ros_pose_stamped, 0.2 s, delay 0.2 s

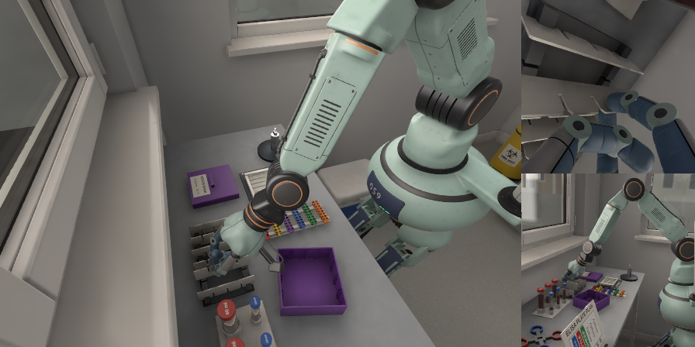R 569 89 70, 58 0 -81, 81 -1 58, 13, tips 0 28 102, 7 3 147, -7 3 147. Base. Camera 565 369 595, -23 -68 -69, -95 32 -1
pose: {position: {x: 0.5693, y: 0.0890, z: 0.0695}, orientation: {x: 0.675, y: 0.671, z: 0.219, w: 0.216}}
gripper: {position: 0.0128}
thumb: {thumb_x: 0.0000, thumb_y: 0.0278, thumb_z: 0.1018}
index: {index_x: 0.0073, index_y: 0.0029, index_z: 0.1468}
middle: {middle_x: -0.0070, middle_y: 0.0030, middle_z: 0.1467}
base: {forward: 0.0000, left: 0.0000, turn_left: 0.000}

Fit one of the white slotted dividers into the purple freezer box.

pose: {position: {x: 0.5599, y: 0.0901, z: 0.1173}, orientation: {x: 0.595, y: 0.723, z: 0.247, w: 0.250}}
gripper: {position: 0.0000}
thumb: {thumb_x: 0.0000, thumb_y: 0.0278, thumb_z: 0.1010}
index: {index_x: 0.0014, index_y: 0.0017, index_z: 0.1442}
middle: {middle_x: -0.0013, middle_y: 0.0023, middle_z: 0.1441}
